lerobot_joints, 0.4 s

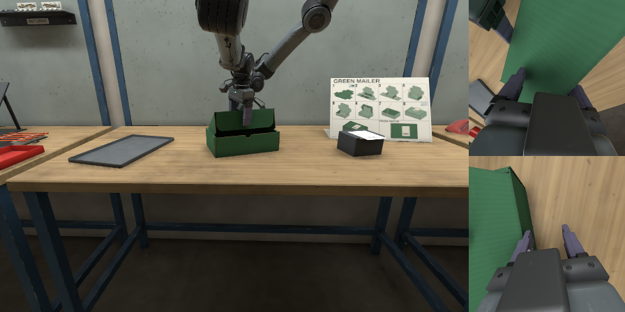R joints 36 14 -49 29 -42 -6 5, 541 -154 72, 22 44 -87, 89 -45 0, 60. L joints 18 -2 -51 67 -24 -69 -25, 410 -71 133, 16 -7 -99, -98 14 -17, 84. Torso joints 762. Base. Camera -277 594 323, 69 -64 -34, -68 -73 -2
{"right_j1.pos": 35.9, "right_j2.pos": 14.0, "right_j3.pos": -48.9, "right_j4.pos": 29.1, "right_j5.pos": -41.9, "right_j6.pos": -6.5, "right_j7.pos": 5.0, "right_grip.pos": 64, "left_j1.pos": 18.0, "left_j2.pos": -1.7, "left_j3.pos": -51.1, "left_j4.pos": 66.5, "left_j5.pos": -23.8, "left_j6.pos": -68.7, "left_j7.pos": -24.7, "left_grip.pos": 89, "t1.pos": 761.5, "forward.pos": 0.0, "left.pos": 0.0, "turn_left.pos": 0.0}

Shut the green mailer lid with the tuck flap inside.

{"right_j1.pos": 35.6, "right_j2.pos": 14.2, "right_j3.pos": -48.9, "right_j4.pos": 29.7, "right_j5.pos": -41.7, "right_j6.pos": -6.6, "right_j7.pos": 5.2, "right_grip.pos": 64, "left_j1.pos": 17.5, "left_j2.pos": 3.0, "left_j3.pos": -59.4, "left_j4.pos": 68.3, "left_j5.pos": -15.9, "left_j6.pos": -60.0, "left_j7.pos": -23.5, "left_grip.pos": 92, "t1.pos": 761.2, "forward.pos": 0.0, "left.pos": 0.0, "turn_left.pos": 0.0}
